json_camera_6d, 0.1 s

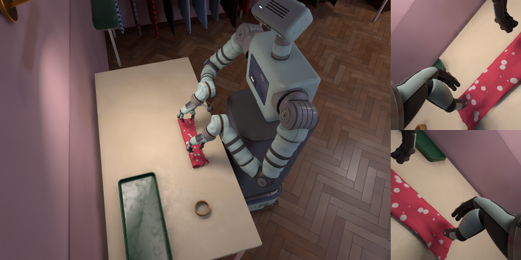R -40 -53 1343, 0 59 81, -97 20 -14, 30, tips 13 18 105, 18 60 106, 3 61 105. L 4 86 1243, 0 59 81, 97 -19 14, 30, tips 13 -18 104, 18 -61 105, 4 -60 105. Base. Camera 1133, 0 -59 -81
{"right": {"position": [-0.040, -0.053, 1.343], "rotation": [0.240, 0.786, -0.569, -0.971, 0.195, -0.141], "gripper": 0.030, "thumb": [0.013, 0.018, 0.105], "index": [0.018, 0.060, 0.106], "middle": [0.003, 0.061, 0.105]}, "left": {"position": [0.004, 0.086, 1.243], "rotation": [-0.235, -0.784, 0.575, 0.972, -0.190, 0.138], "gripper": 0.030, "thumb": [0.013, -0.018, 0.104], "index": [0.018, -0.061, 0.105], "middle": [0.004, -0.060, 0.105]}, "base": [0.000, 0.000, 0.000]}

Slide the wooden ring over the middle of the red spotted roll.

{"right": {"position": [-0.040, -0.053, 1.343], "rotation": [0.240, 0.786, -0.569, -0.971, 0.195, -0.141], "gripper": 0.041, "thumb": [0.013, 0.010, 0.105], "index": [0.018, 0.068, 0.106], "middle": [0.003, 0.068, 0.105]}, "left": {"position": [0.006, 0.104, 1.231], "rotation": [-0.213, -0.745, 0.632, 0.977, -0.166, 0.133], "gripper": 0.043, "thumb": [0.013, -0.009, 0.105], "index": [0.018, -0.070, 0.106], "middle": [0.004, -0.069, 0.105]}, "base": [0.000, 0.000, 0.000]}
